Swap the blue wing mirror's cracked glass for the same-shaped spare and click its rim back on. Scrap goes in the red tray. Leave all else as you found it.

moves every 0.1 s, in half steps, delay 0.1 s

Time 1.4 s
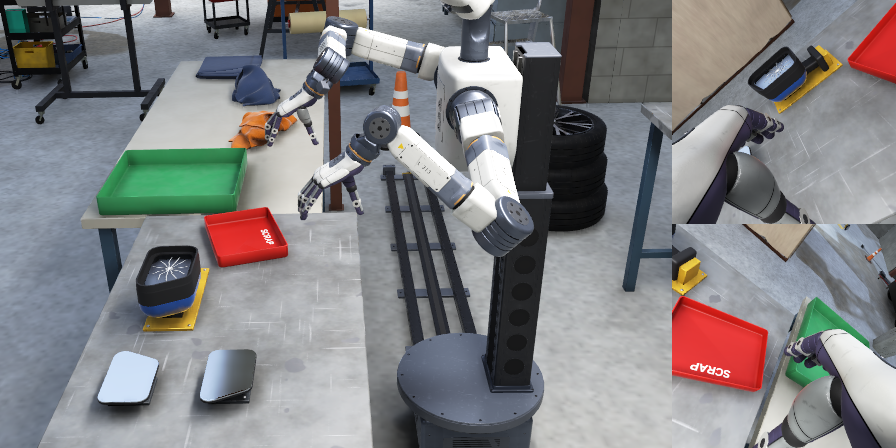C527 R468685722500600500400500501096t515488623i521606624m504606625r487607622l472604602e499638806 L494685620500600500600500499096t515512623i521394624m504394625r487393622l472396602e581686601

hold
B500501503
B500505513
B500510526
B500514538
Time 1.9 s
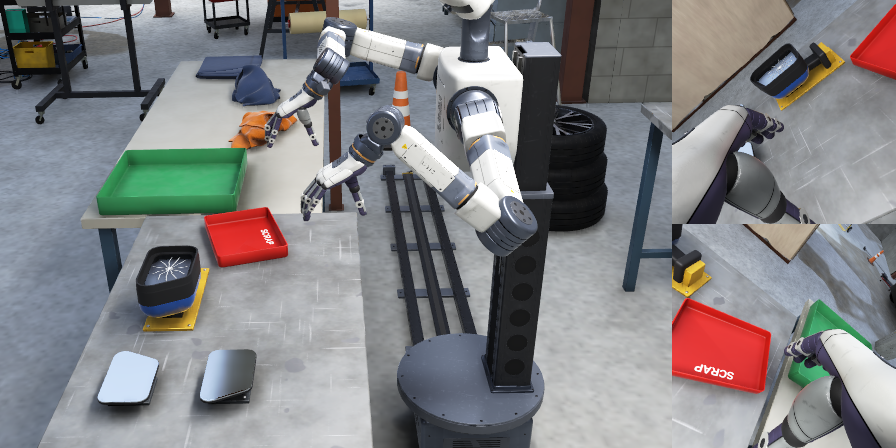C527 R468685717500600499400500497096t515488623i521606624m504606625r487607622l472604602e496638801 L498685615500600499600500503096t515512623i521394624m504394625r487393622l472396602e586686598

B500519550
B501523560
B502527568
B504528574
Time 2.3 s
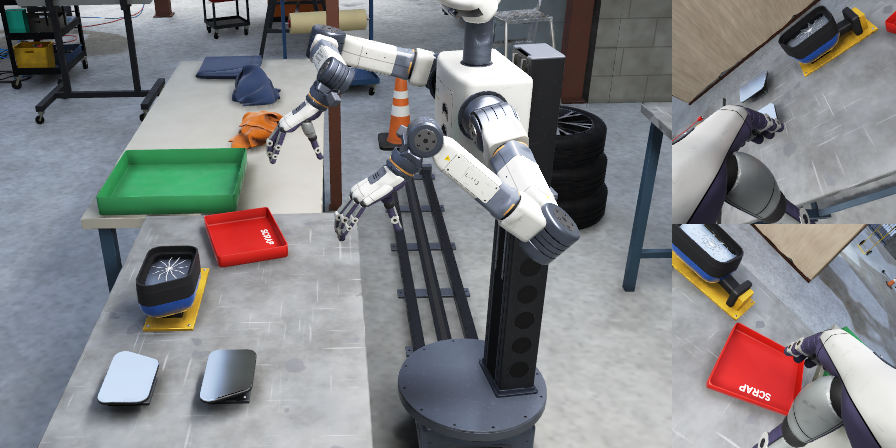C527 R473685686500600500402500481096t515488623i521606624m504606625r487607622l472604602e487638774 L520685591500600500598500519096t515512623i521394624m504394625r487393622l472396602e609687589

B506530579
B507530580
B509530579
B511528576
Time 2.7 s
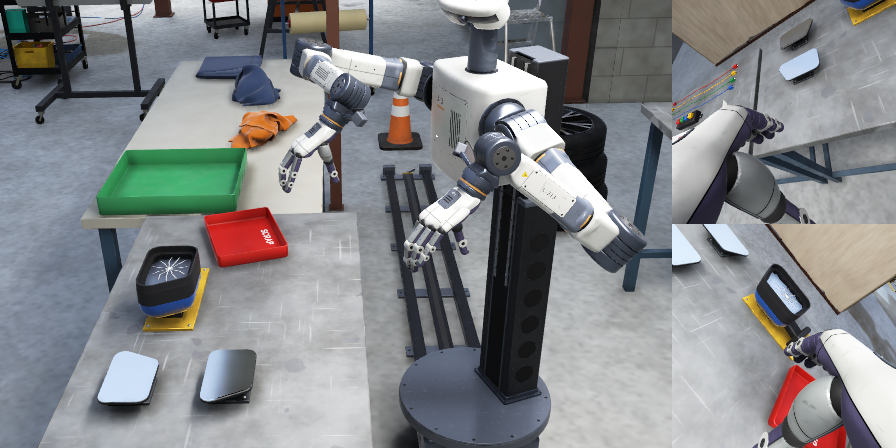C527 R486685646500600500409500459096t515488623i521606624m504606625r487607622l472604602e479638735 L553685564500600500591500541096t515512623i521394624m504394625r487393622l472396602e640687583

B511525571
B510522563
B510518553
B509514543
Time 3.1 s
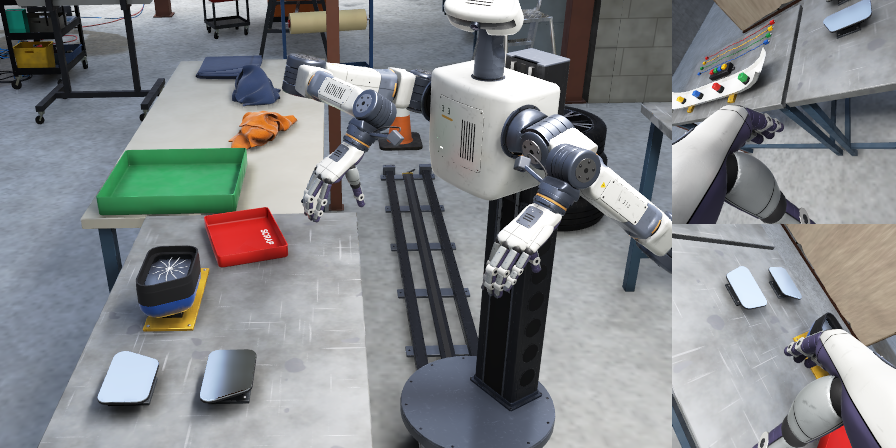C527 R501685615500600500418500443096t515488623i521606624m504606625r487607622l472604602e477638702 L582685547500600500582500557096t515512623i521394624m504394625r487393622l472396602e664687582

B507509531
B504505518
hold
hold
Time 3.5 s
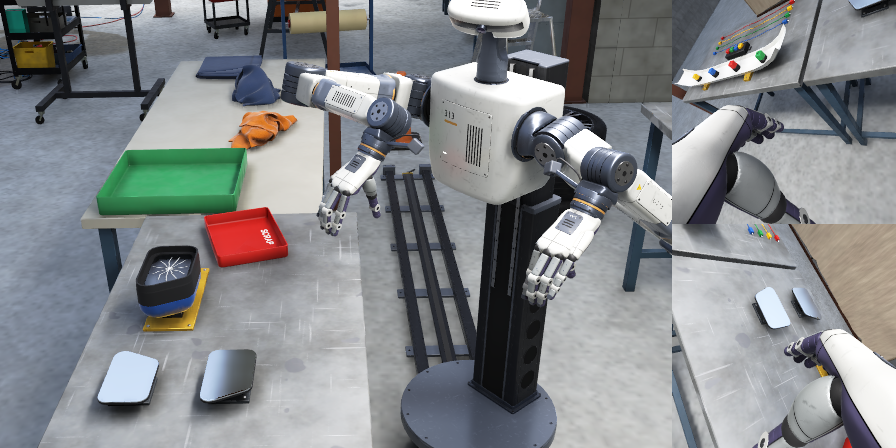C527 R506685606500600500422500438096t515488623i521606624m504606625r487607622l472604602e478638691 L591685543500600500578500562096t515512623i521394624m504394625r487393622l472396602e671687583

hold
hold
hold
hold
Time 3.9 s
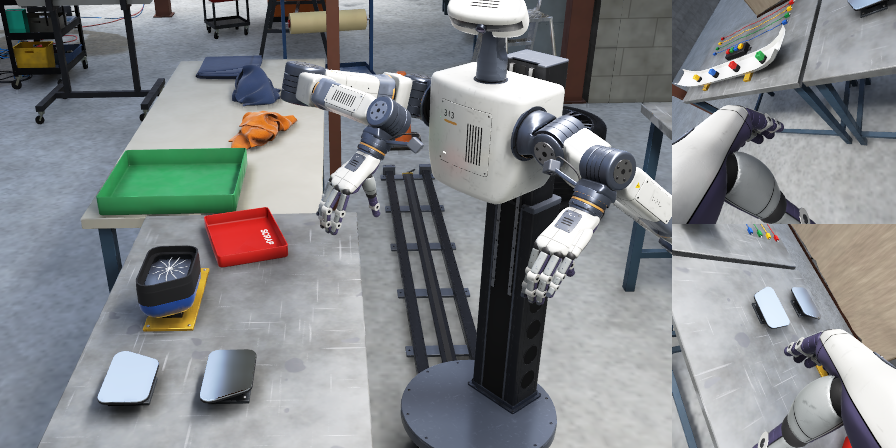C527 R506685607500600500422500438096t515488623i521606624m504606625r487607622l472604602e478638692 L591685544500600500578500562096t515512623i521394624m504394625r487393622l472396602e671686583

hold
hold
E499500
E486499
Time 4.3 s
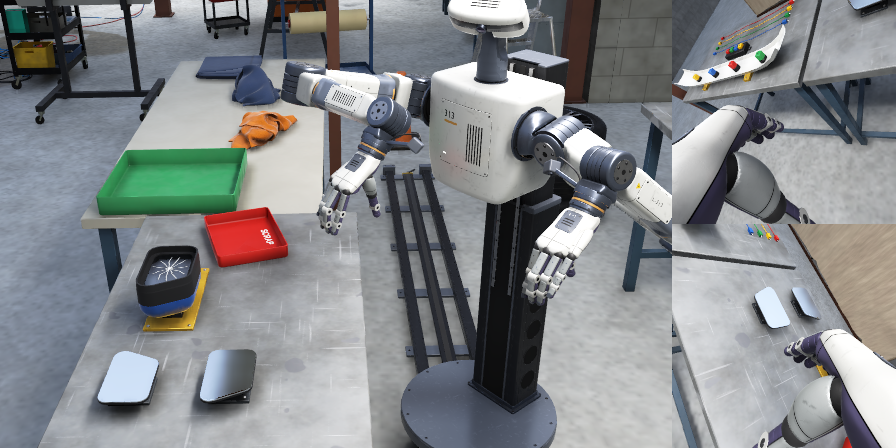C527 R506685607500600500422500438096t515488623i521606624m504606625r487607622l472604602e478638691 L591685544500600500578500562096t515512623i521394624m504394625r487393622l472396602e671686583

E460496
E432494
E418493
E428494
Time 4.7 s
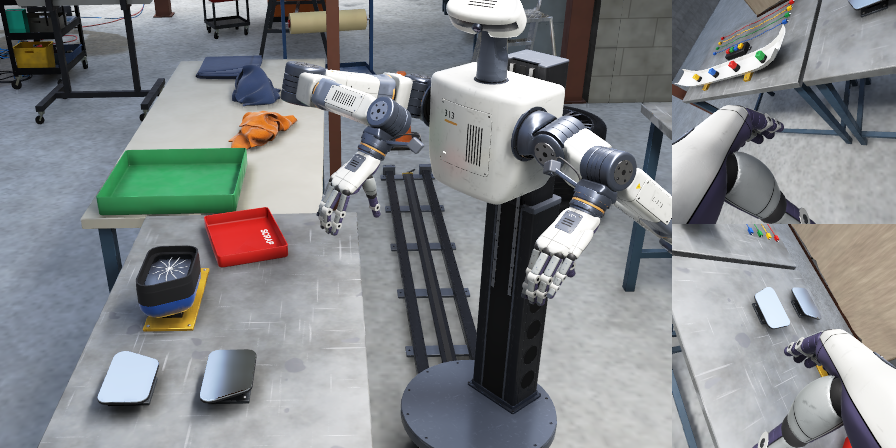C527 R506685607500600500422500438096t515488623i521606624m504606625r487607622l472604602e478638691 L591685544500600500578500562096t515512623i521394624m504394625r487393622l472396602e671686583

hold
hold
hold
hold
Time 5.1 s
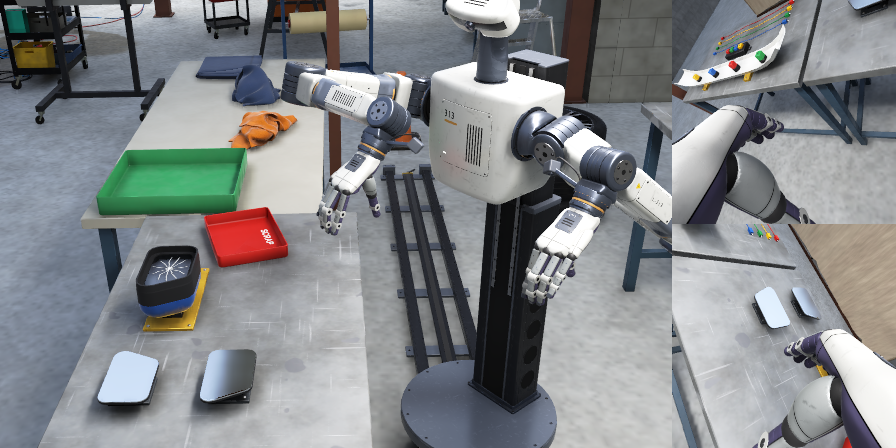C527 R506685607500600500422500438096t515488623i521606624m504606625r487607622l472604602e478638691 L591685544500600500578500562096t515512623i521394624m504394625r487393622l472396602e671686583

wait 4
Ri501500500r500495501
Rm501500500r500472499l501485506
Ri502500500m502500500r501440477l505454502
Rr502441452l507437478
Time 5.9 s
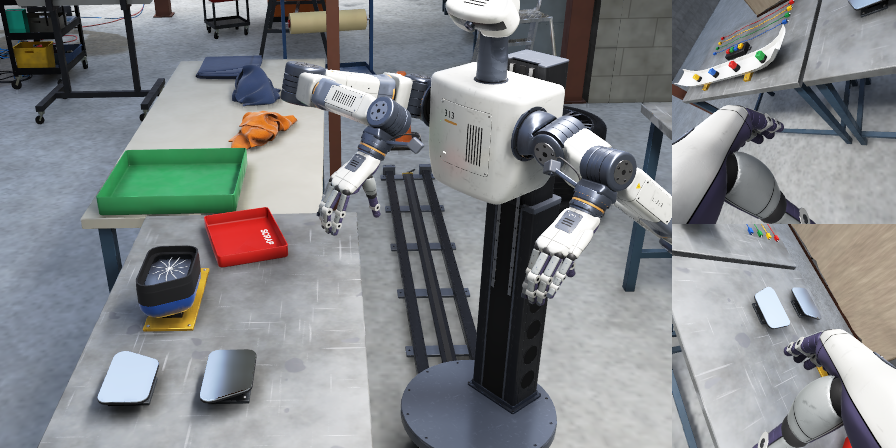C527 R506685607500600500422500438096t515488623i522605624m505606625r486575619l473586609e478638691 L591685544500600500578500562096t515512623i521394624m504394625r487393622l472396602e671686583

Rr504465447l506452454
Rr503491467l504480458
Rr500500488l501498479
Rr500501497l500501493
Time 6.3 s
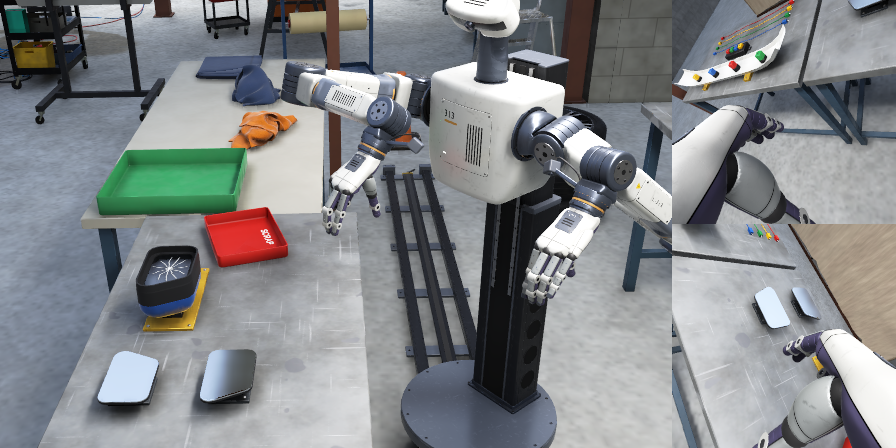C527 R506685607500600500422500438096t515488623i523606624m506606625r490540568l478538564e478638691 L591685544500600500578500562096t515512623i521394624m504394625r487393622l472396602e671686583

Rr500500498l501501496 Li500499500
Rr500500499l501500498 Lt500505498i500493497m500497498r500499500
Rl500500499 Lt500513493i500485492m500489494r500493496l500497498
Lt501519488i500480487m500483489r500487492l499491494
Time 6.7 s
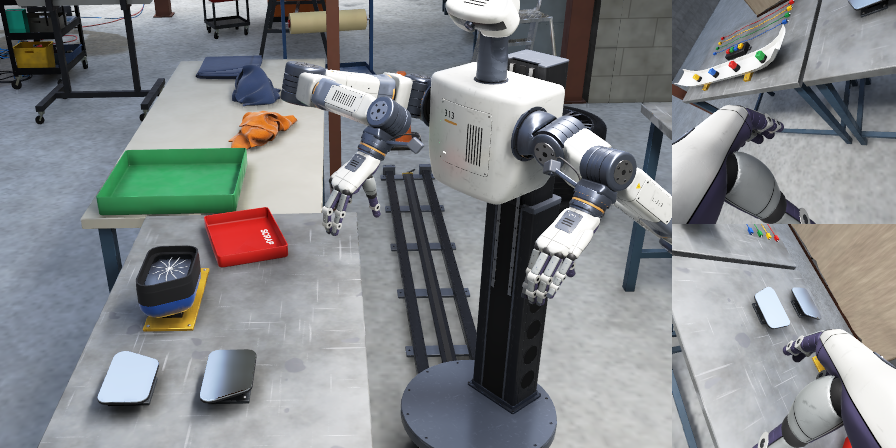C527 R506685607500600500422500438096t515488623i523606624m506606625r490540566l479539560e478638691 L591685544500600500578500562096t515514622i521392623m504392624r487392621l472396602e671686583

Lt501519487i500481486m500483488r500484489l498483486
Lt499513489r500484488l498482483
Lt499506494i500494493m500491493
Lt499502497r500493494
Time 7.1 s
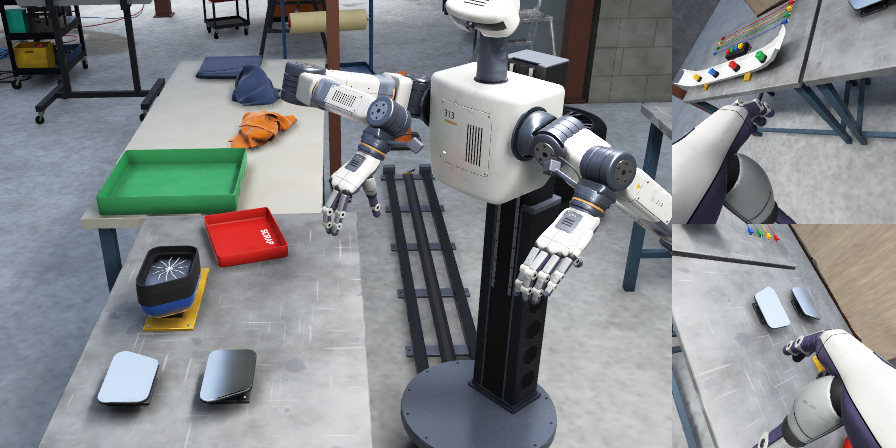C527 R506685607500600500422500438096t515488623i523606624m506606625r490540566l478539560e478638691 L591685544500600500578500562096t515536608i521371609m504373611r487373608l470377586e671686583

hold
Ll500499499
L498502499502500501500
L495506496503498502500
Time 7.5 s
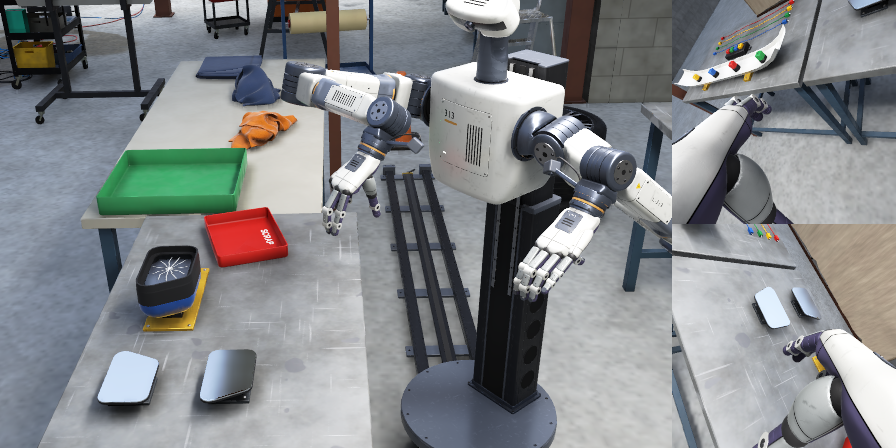C527 R506685607500600500422500438096t515488623i523606624m506606625r490540566l478539560e478638691 L591685544500600500578500562096t515536607i521370607m504369608r487369605l469375583e671686583

L490514493506498505500e493512500
L484520491510496507500e487520498
L478526489513496510500e482526497
L471530486516496512500e478528496
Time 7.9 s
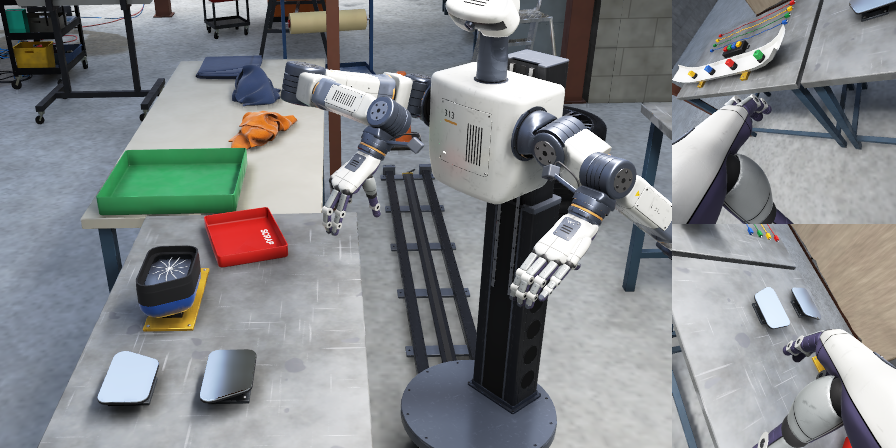C527 R506685607500600500422500438096t515488623i523606624m506606625r490540566l478539560e478638691 L588688542496600506577500564096t515536607i521370607m504369608r487369605l469375583e669689583

L464536485519496514500e474532495
L452542487521496516500e465538494
L442546487522496517500e460540493
L428548489524496518500e450540490
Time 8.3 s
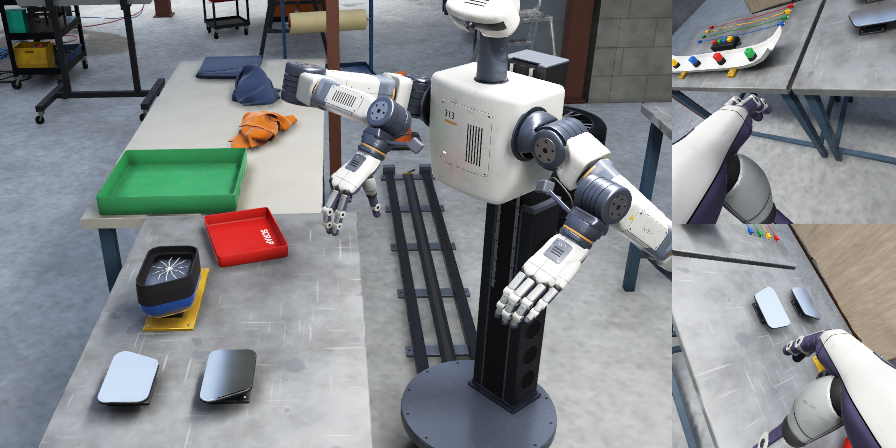C527 R506685607500600500422500438096t515488623i523606624m506606625r490540566l478539560e478638691 L579696540486597519576498566096t515536607i521370607m504369608r487369605l469375583e662696582

L418550493527498518500e444538488
L404552498527500518500e432538484
L392548504525502516500e428534483
L381546508523502512500e420526480
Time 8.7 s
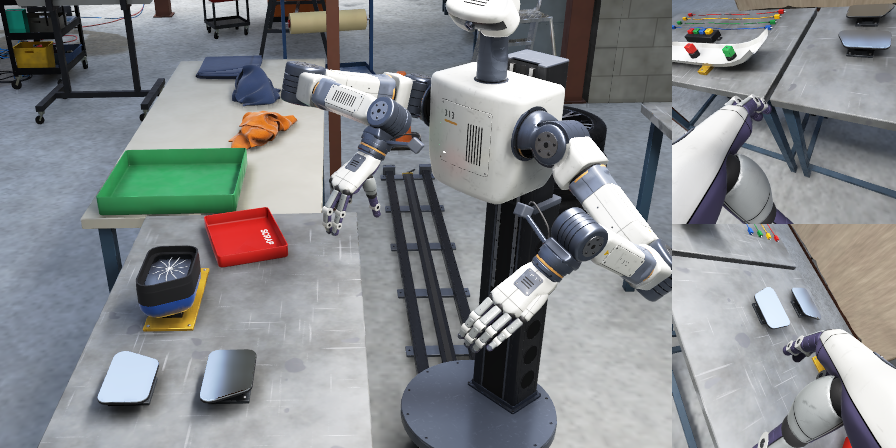C527 R506685607500600500422500438096t515488623i523606624m506606625r490540566l478539560e478638691 L561705540475590537576494565096t515536607i521370607m504369608r487369605l469375583e650703579

L373540512520504510500e415516476
L365534516516508509500e411508475
L364528521510510507500e408500476
L364522525506510505500e405490476
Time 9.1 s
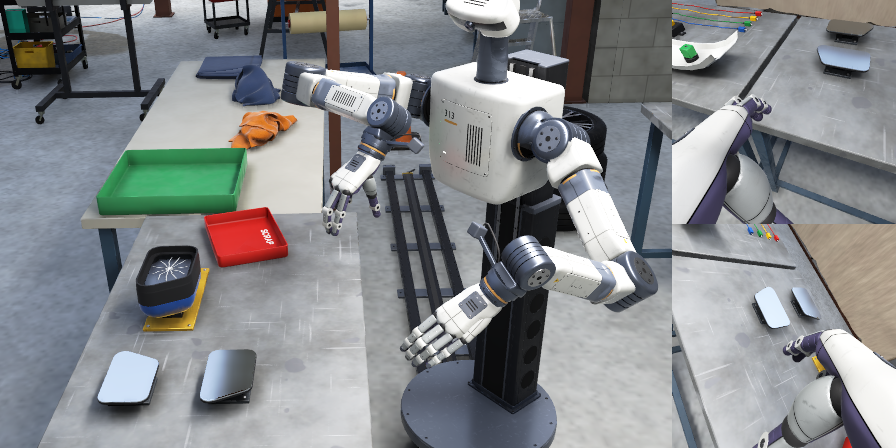C527 R506685607500600500422500438096t515488623i523606624m506606625r490540566l478539560e478637691 L536712544473583548579491560096t515536607i521370607m504369608r487369605l469375583e633705574

L363516529502510501500e404480475
L364510531498510499500e402470477
L374504528492508497500e407464480
L388500519485508496500e416454482
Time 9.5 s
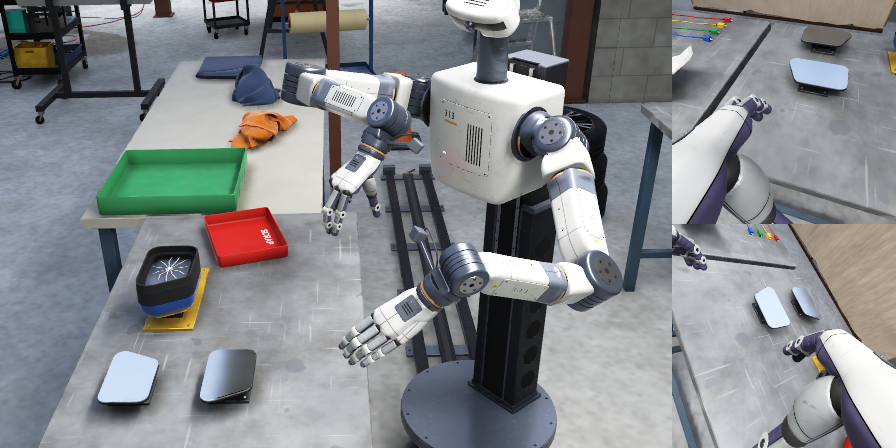C527 R506685607500600500422500438096t515488623i523606624m506606625r490540566l478539560e478637691 L508714551478584549584491554096t515536607i521370607m504369608r487369605l469375583e614699570

L404496501476508495500e426444482
L420490480469508494500e433436482
L434486468463508492500e441434486
L446480462462506494500e451436488
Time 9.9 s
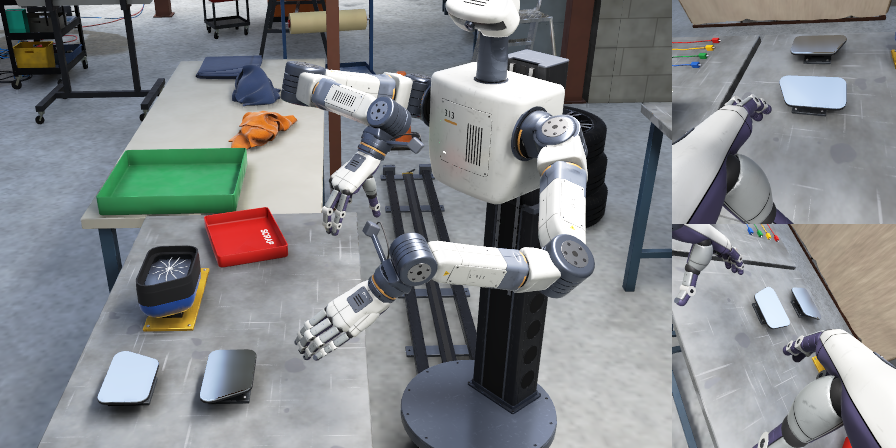C527 R506685607500600500422500438096t515488623i523606624m506606625r490540566l478539560e478637691 L494713548483592535586496551096t515536607i521370607m504369608r487369605l469375583e600688567

L455476456462506494500e456438492
L463470452464504495500e462440494
L472468454466502495500e471444496
L480468457471502496500e474446495
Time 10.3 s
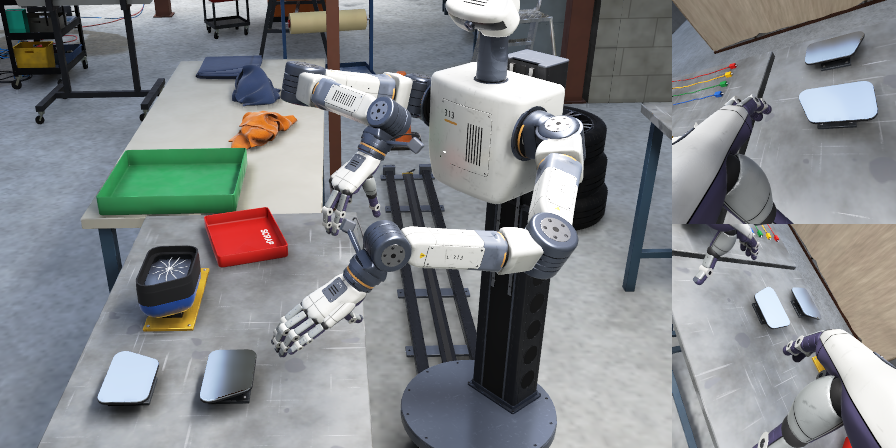C527 R506685607500600500422500438096t515488623i523606624m506606625r490540566l478539560e478637691 L486708537488599510588506547096t515536607i521370607m504369608r487369605l469375583e592676566

L484470461475500496500e477456498
L488472466478500496500e484464501
L492478474482500497500e487472500
L494482481488500499500
